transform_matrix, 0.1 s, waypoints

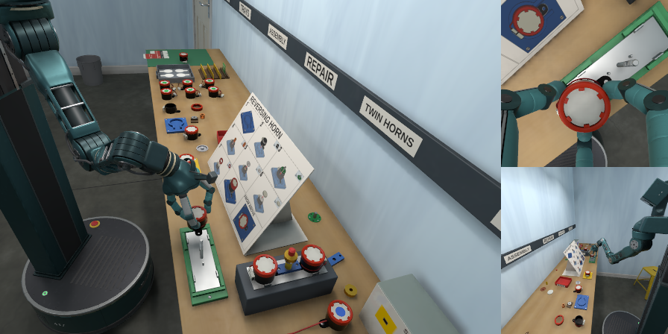R 590 -247 92, 33 -8 -94, -66 -73 -17, 48, tips 0 -32 152, 27 16 152, -29 17 152. Base. Camera 757 -787 685, -6 79 -60, 99 13 8
matrix: 0.673 -0.662 0.329 0.590 -0.679 -0.730 -0.082 -0.247 0.294 -0.168 -0.941 0.092; gripper: 0.048; thumb: 0.000 -0.032 0.152; index: 0.027 0.016 0.152; middle: -0.029 0.017 0.152
base: 0.000 0.000 0.000

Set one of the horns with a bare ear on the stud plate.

matrix: 0.679 -0.656 0.330 0.596 -0.672 -0.736 -0.081 -0.262 0.296 -0.166 -0.941 0.068; gripper: 0.034; thumb: 0.000 -0.017 0.147; index: 0.008 0.004 0.144; middle: -0.011 0.006 0.144
